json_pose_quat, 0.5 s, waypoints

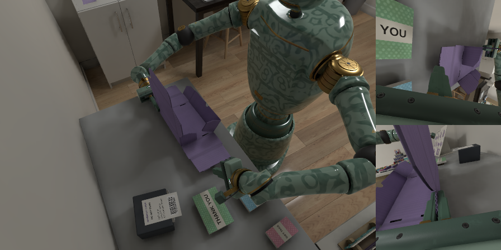R 625 -101 50, -1 99 -13, 100 1 -1, 3. L 571 273 81, 16 -68 -72, -13 -74 66, 0. Base. Camera 781 513 799, -24 -52 -82, -89 46 -3
{"right": {"position": [0.625, -0.101, 0.050], "rotation": [0.473, -0.531, -0.531, -0.461], "gripper": 0.003}, "left": {"position": [0.571, 0.273, 0.081], "rotation": [0.361, 0.927, -0.034, 0.098], "gripper": 0.000}, "base": [0.000, 0.000, 0.000]}

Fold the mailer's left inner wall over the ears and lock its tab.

{"right": {"position": [0.626, -0.101, 0.051], "rotation": [0.477, -0.524, -0.528, -0.468], "gripper": 0.000}, "left": {"position": [0.574, 0.283, 0.051], "rotation": [0.359, 0.927, -0.035, 0.099]}}
